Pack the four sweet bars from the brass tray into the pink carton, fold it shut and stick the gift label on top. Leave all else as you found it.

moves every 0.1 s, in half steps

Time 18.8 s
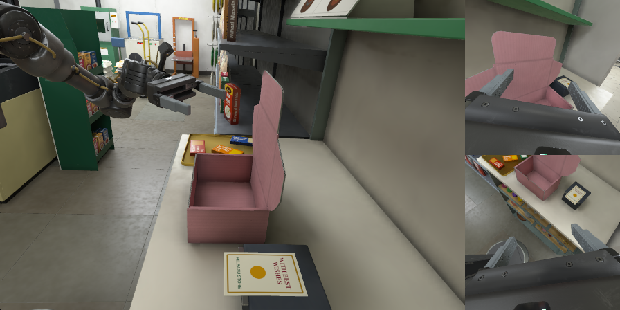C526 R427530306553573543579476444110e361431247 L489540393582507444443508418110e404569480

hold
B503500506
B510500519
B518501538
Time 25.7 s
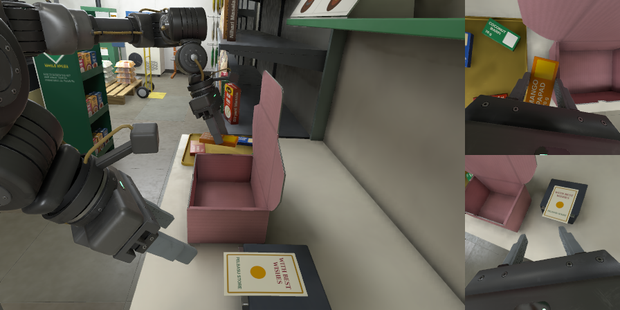C526 R486567319557573538555500417064e448478241 L497573418540591493483500401049e450509479

L511498393500480500500e583430390
L516502396500482500500e572430379
L516502396498482501500e560432375
L514504401498482501500e546432372
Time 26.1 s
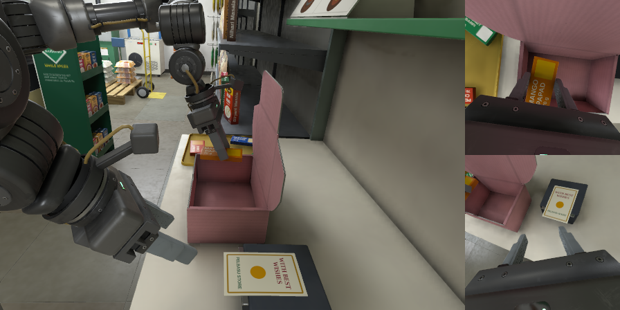C526 R486567319557573538555500417064e447478241 L500573396541591499497500400049e465494454

L512504419500486500500e529442391
L510502441500490500500e517458415
L505500468e507478455
hold
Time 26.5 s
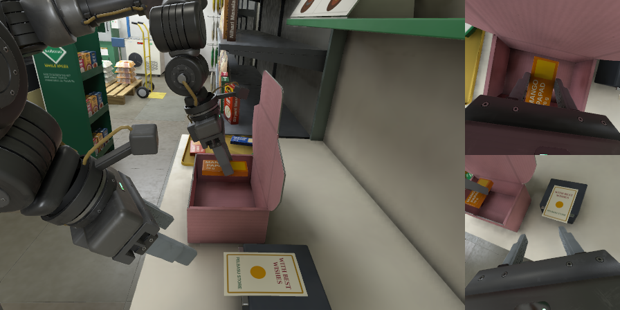C526 R486567319557573538555500417064e447478241 L502574383541591503505500400049e470485435

hold
hold
L502516499
L504536499
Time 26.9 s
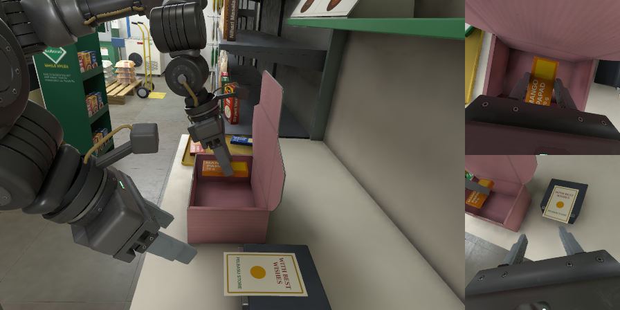C526 R486567319557573538555500417064e447478241 L502575383541591502505500400049e470486435

L508560499500498500500
L511576500
L509578501
L507568502
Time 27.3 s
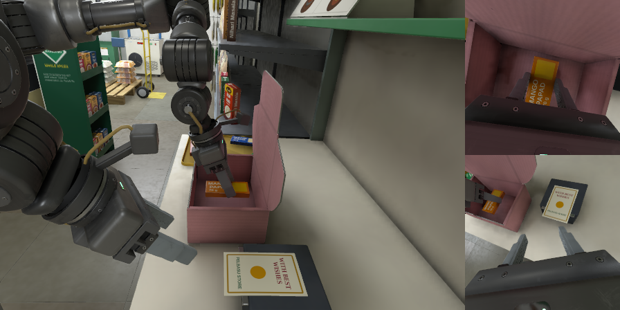C526 R486567319557573538555500417064e447478241 L504590383540591503506500400049e473497434

L504550500e506532493
L504532500500500500517
L502516499
L500506500
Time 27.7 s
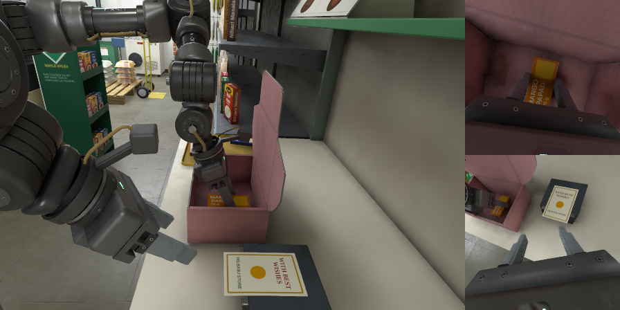C526 R486567319557573538555500417064e447478241 L505598383540591503506500400050e474502433

hold
L500500500
hold
hold
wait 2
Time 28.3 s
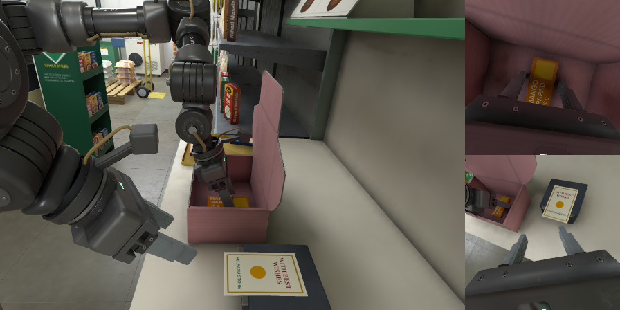C526 R486567319557573538555500417064e447478241 L506598383540591502506500400066e474502433

L496480500
L494458500
L491428499
L488410502500502500500
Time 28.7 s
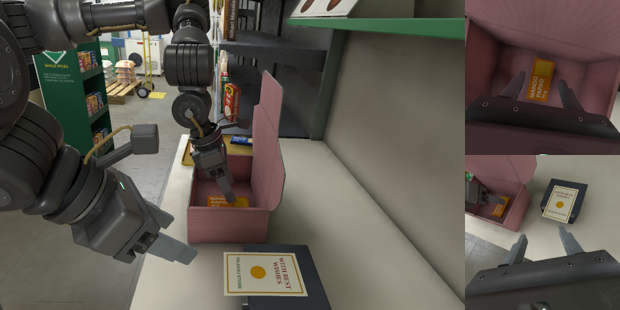C526 R486567319557573538555500417064e447478241 L504587382541591502506500400066e473497434

L482404513500506500500
L476416528499512498500
L470448552499524498500e462462581
L463478574500534500500
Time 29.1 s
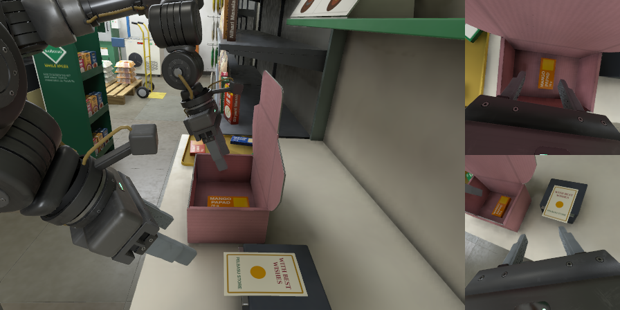C526 R486567319557573538555500417064e447478241 L499573390542591497493500400066e467485444

L461494583500538500500
L461498583499538498500
L462498581499538498500
L461498579499538498497
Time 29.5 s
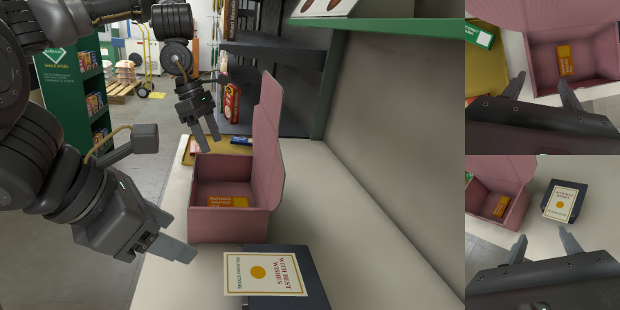C526 R486567319557573538555500417064e447478241 L491572408540590485466500406066e453489471

L463500578499538498500
L467504577499540498500
L475510569500540500497
L480516565500540500500
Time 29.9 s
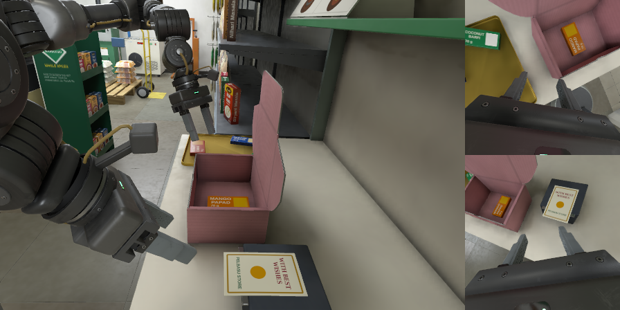C526 R486567319557573538555500417064e447478241 L484573423535590474440500420060e432498492

L485518561499538498500
L488520558499538498500
L488522558499538498500
L486522559499540498500
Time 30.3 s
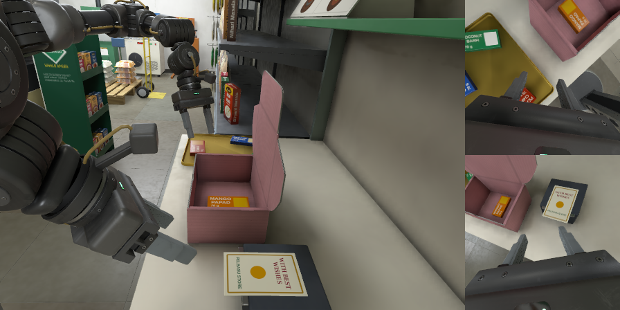C526 R486567319557573538555500417064e447478241 L481578436528589464421500439060e418505500

L486522559497540499500
L488520558498540501500
L488522558500538500500
L488522558499538498500
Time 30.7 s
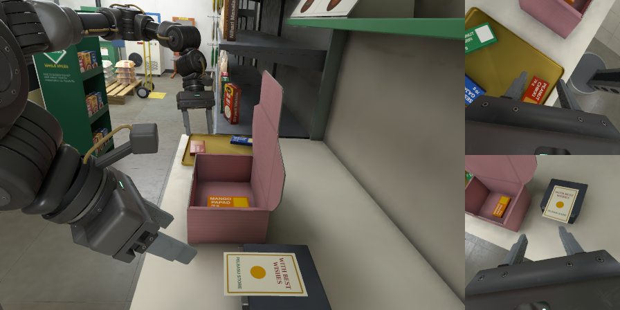C526 R486567319557573538555500417064e447478241 L479582447518589457408499461060e412508503

L488520558499538498500
L486518554499536498500e503494497
L490516542500528500500
L494510530500518500500
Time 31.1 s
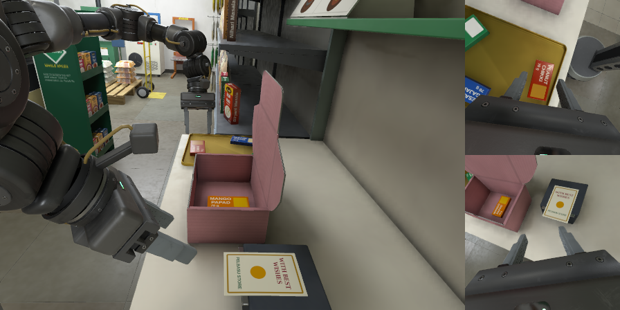C526 R486567319557573538555500417064e447478241 L477586458508588453401500485060e412508503

L497504514500510500500
L498500505
hold
L500500500
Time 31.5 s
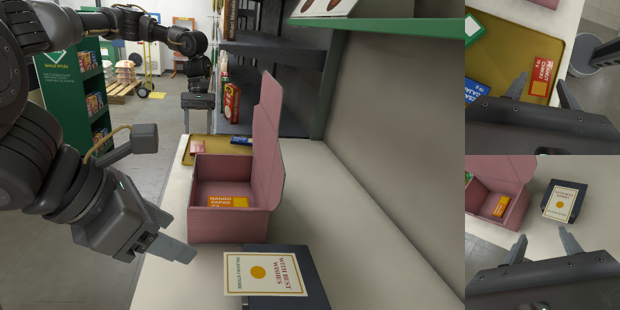C526 R486567319557573538555500417064e447478241 L476586460505588453401500489060e413508502

L501502497
L500512496502500499500
L500524494502498499500
L498534490
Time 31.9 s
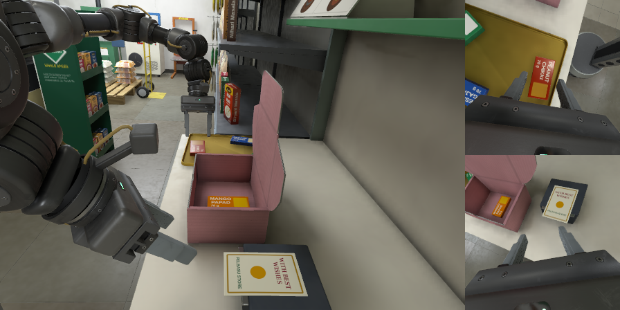C526 R486567319557573538555500417064e447478241 L476590459506588454401501488060e413508502

L500540487
L500536489
L501530491
L507516495
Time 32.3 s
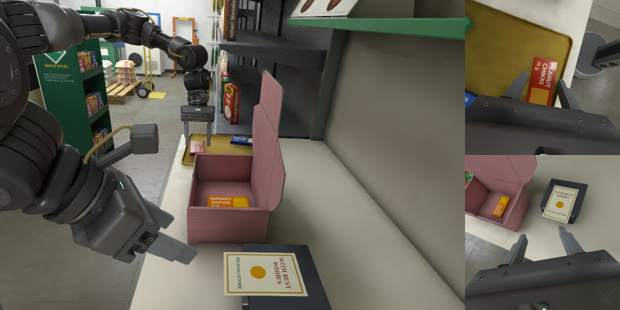C526 R486567319557573538555500417064e447478241 L476597457506588454401500488060e415510501

L511506500500500500497
L509504501
L504510500
L500510500500500500497
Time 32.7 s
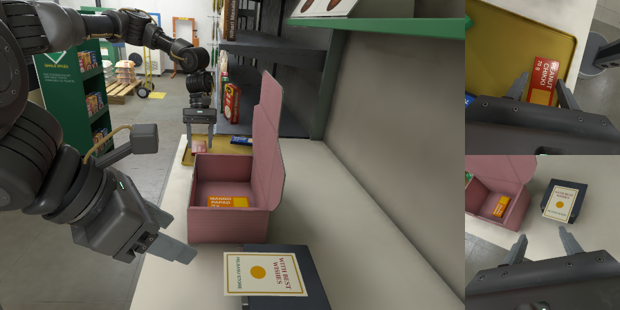C526 R486567319557573538555500417064e447478241 L478599457506588454401500488054e418510501

hold
L500500500500500500497
hold
L500498500502500499497
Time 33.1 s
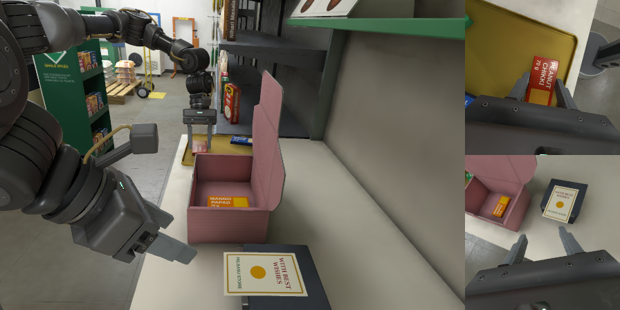C526 R486567319557573538555500417064e447478241 L478599457506588454401500488050e418510501

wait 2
L500500500500500500497
hold
L499498498
L499482498
L500462500
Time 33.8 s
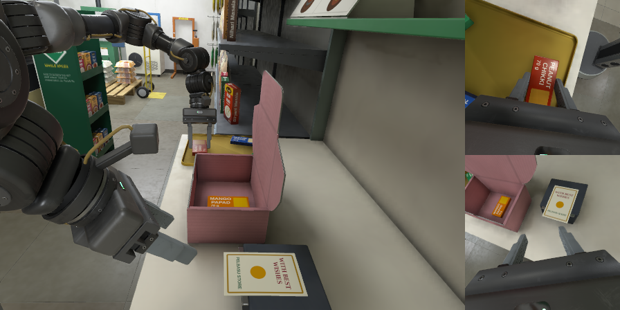C526 R486567319557573538555500417064e447478241 L478598457506589454401501488049e417510501

L501438497500498500500
L503424490500494500500
L505432474498484501500
L510452458498474501500
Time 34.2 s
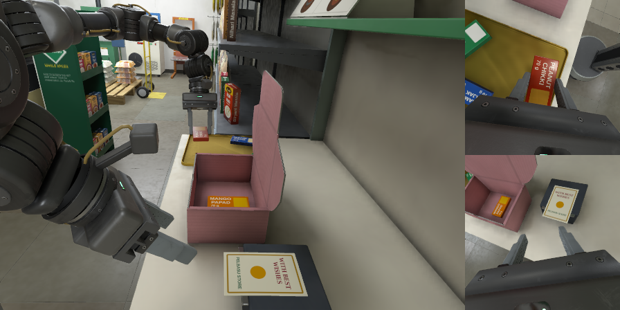C526 R486567319557573538555500417064e447478241 L479585456508589454401501485049e414508502

L513470448501468502500
L513480444501464502500
L514486441500464500500
L514486441497464499500e514490493
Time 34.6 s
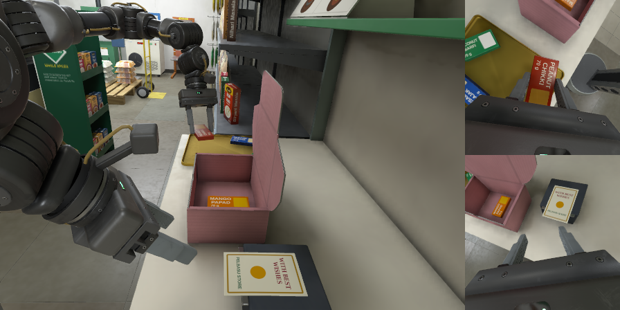C526 R486567319557573538555500417064e447478241 L481579443519589458409500459049e415507502

L513484444497464499500e520486490
L513484444500462500500e528484489
L511486445500464500500e538486482
L514484446500464500500e545478477
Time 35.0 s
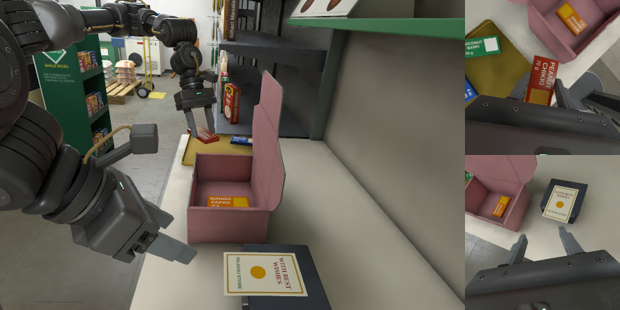C526 R486567319557573538555500417064e448478241 L484576432530589464423500436049e421504499

L514484446498464501500
L513486444498464501500
L514488441500464500500
L518492440500464500500
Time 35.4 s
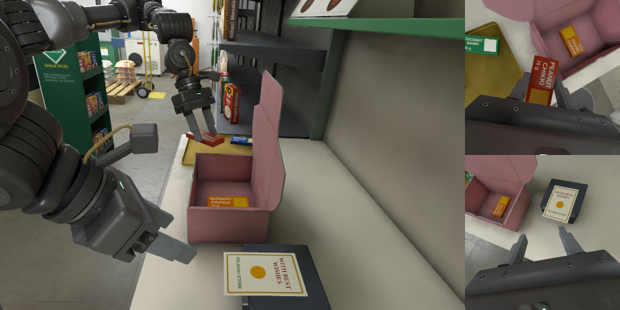C526 R486567319557573538555500417064e447478241 L487573420538588473442500418049e433498491

L525496435500464500500
L528498432500464500500
L531500429500464500500
L531502429500462500500e587462384
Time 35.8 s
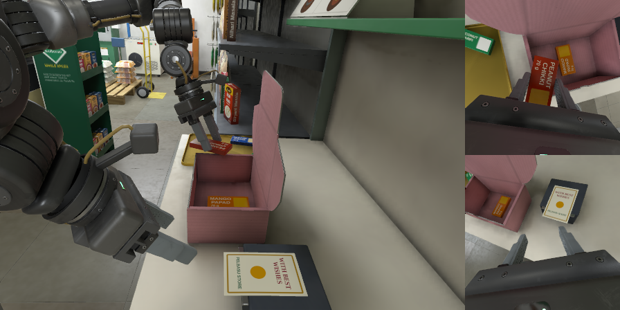C526 R486567319557573537555500417064e447478241 L493573406544588484466500406049e452492473

L531504429500462500500
L531502429500464500500
L529504429500464500500
L527502436500466500500
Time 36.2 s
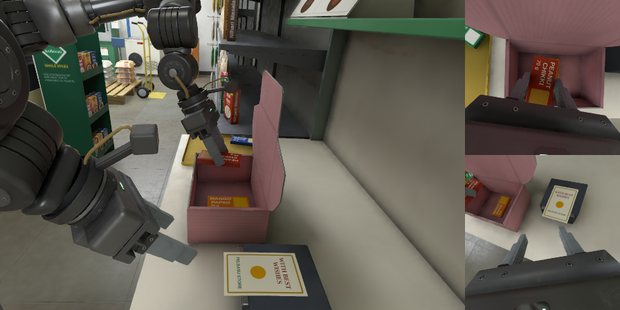C526 R486567319557573538555500417064e448478241 L499574392546589494488500401049e466486448

L520500452499474498500
L513500465499484498500
L506500483500492500500
hold
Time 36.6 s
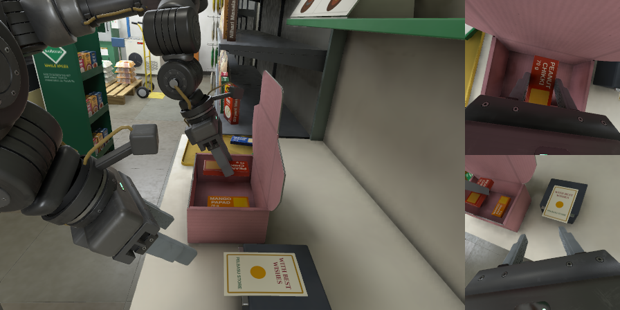C526 R486567319557573538555500417064e448478241 L502574383547588502505500400049e470486434

hold
hold
L503514501
L504532500
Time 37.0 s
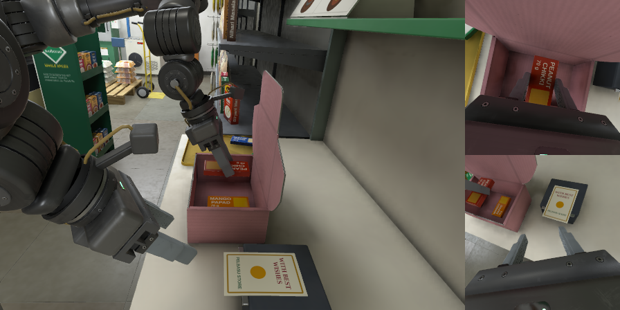C526 R486567319557573538555500417064e448478241 L503575383547588502505500400049e470486434

L505554502e510536492
L508566504499500498500e512544491
L508568504
L507558502
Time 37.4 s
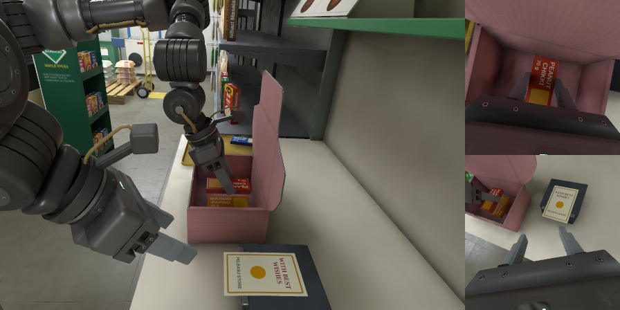C526 R486567319557573538555500417064e447478241 L504586383547588502506500400049e473495433

L504542500
L504528500502500499517
L502514499
L500506500
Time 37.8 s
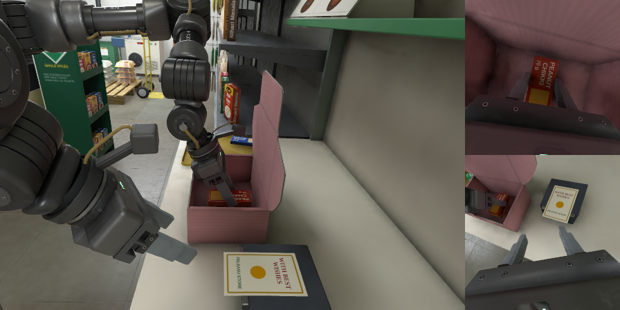C526 R486567319557573538555500417064e447478241 L506595383547588503506500400056e474501432

hold
hold
hold
hold
hold
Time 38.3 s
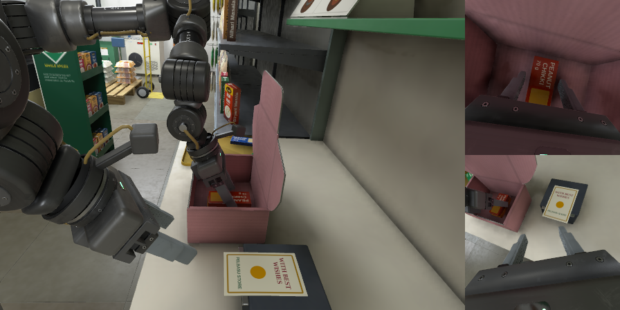C526 R486567319557573538555500417064e447478241 L505595383547588503506500400066e474501433

L497482499
L494460500
L491432499
L486414503500498500500
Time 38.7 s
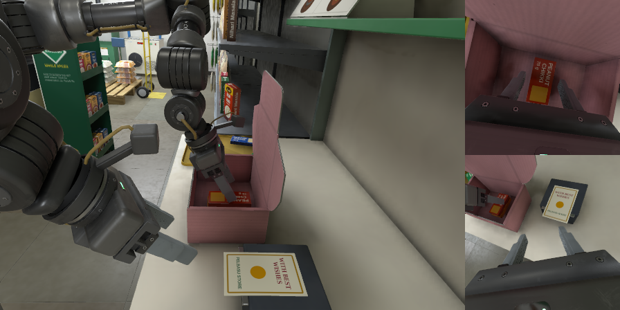C526 R486567319557573538555500417064e447478241 L505590383547588503506500400066e473495433

L483414523499492503500e477426524
L479430553498484505500e468420533
L478460583497476510500e465442554
L477486603498470511500e465474573
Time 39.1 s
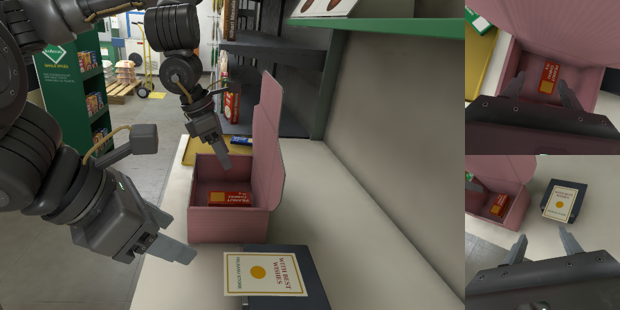C526 R486567319557573538555500417064e447478241 L500573393544590506516499401066e467481441

L476500612496466512500e464496582
L476502614496466512500
L480502612498466511500
L488508609498466511500
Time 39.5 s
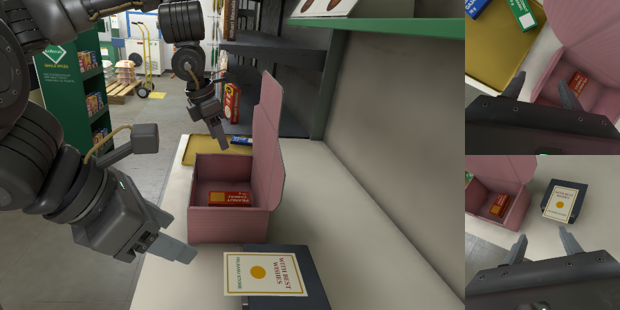C526 R486567319557573538555500417064e447478241 L496573416534593513539499408066e459481459

L504516607495464510500
L520524604493466509500e464522558
L533530601493466509500e474526544
L541532593493466509500e485538533
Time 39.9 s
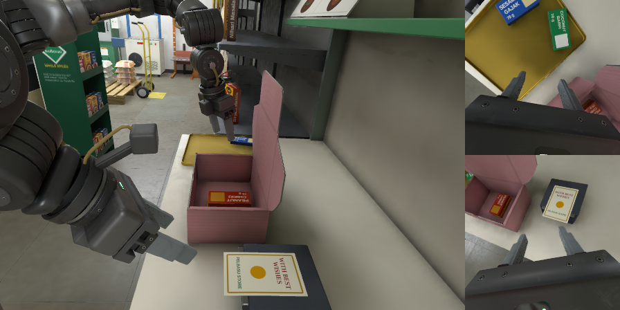C526 R486567319557573538555500417064e447478241 L499578439523596516561499421066e451486472

L544534590493468509500
L548534587495468508497
L559530566494468507500
L569526536494470507500
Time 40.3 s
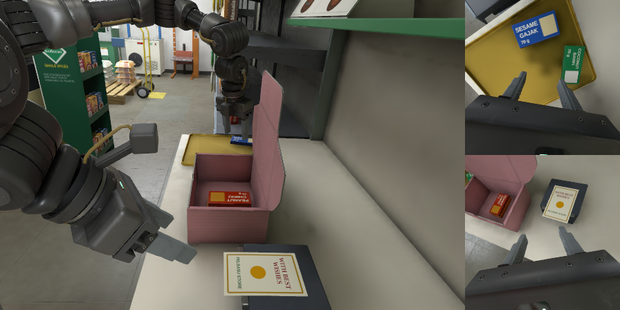C526 R486567319557573538555500417064e447478241 L510585456512598515579500438063e452494473

L578516492495476504500
L581506459496482501500
L565500450498488501500
L544498462498494501500
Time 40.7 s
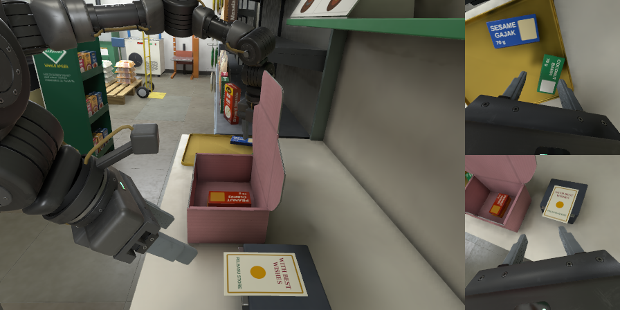C526 R486567319557573538555500417064e447478241 L525587452507599513587500450063e464498458

L523500481
L507500495
hold
hold
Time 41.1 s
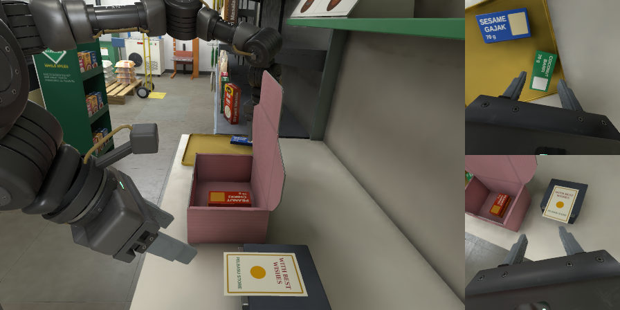C526 R486567319557573538555500417064e447478241 L528587450507599512587500451063e466499454

hold
hold
hold
hold
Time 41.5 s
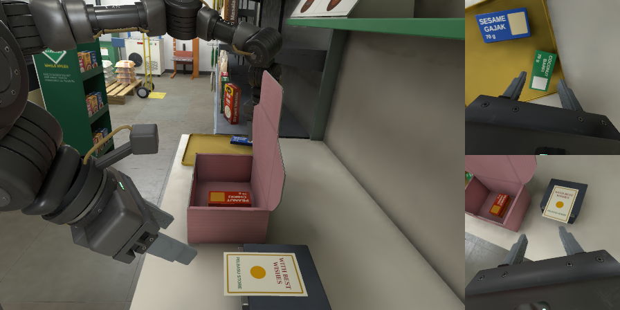C526 R486567319557573538555500417064e447478241 L528587449507599512587500451063e466499454

hold
L500514500502498499500
L500528500502498499497
L501540502
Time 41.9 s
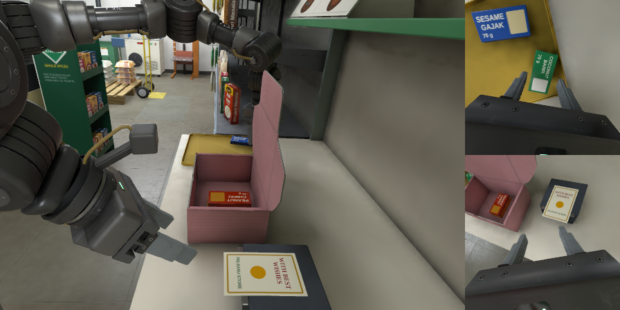C526 R486567319557573538555500417064e447478241 L528590449507599513588500452060e467501453

L501546504500500500497
L501542504
L501534502500500500497
L500518500
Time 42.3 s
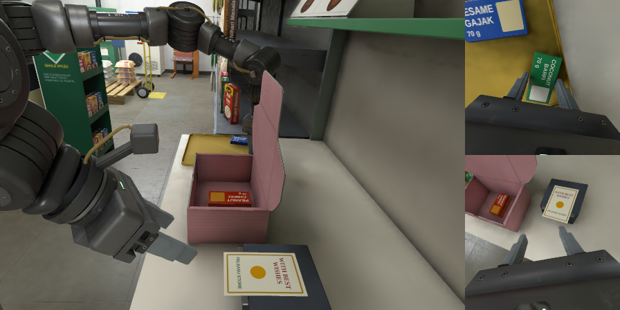C526 R486567319557573538555500417064e447478241 L528599450507599513588500452054e468506452

L499506498500500500497
hold
L498500501500500500497
hold
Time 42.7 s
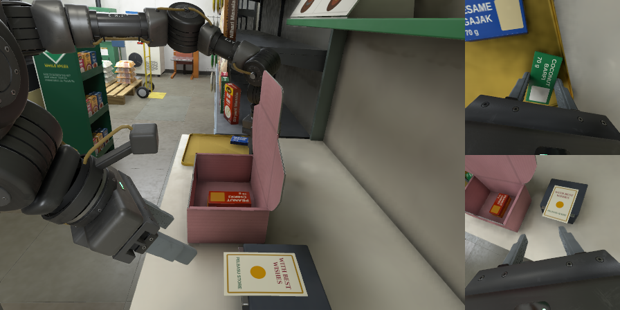C526 R486567319557573538555500417064e447478241 L528599450507599513588500452049e468507452

L501496502
L501482502500500500497
L496464506
L475454520500504500500e476460539
